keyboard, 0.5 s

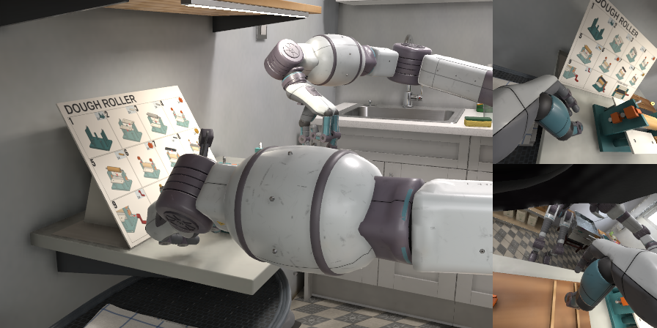R 183 274 1335, -3 100 -4, 66 -1 -75, 33, tips 21 21 153, 21 95 154, 9 55 93. L -80 327 886, 43 51 75, 90 -28 -33, 24, tips 22 -36 153, 30 -80 155, 6 -80 155. Base. Camera 1249, 0 23 97, 100 0 0

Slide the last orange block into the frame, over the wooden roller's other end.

R> d23 f19 w113 i16 q20 l11
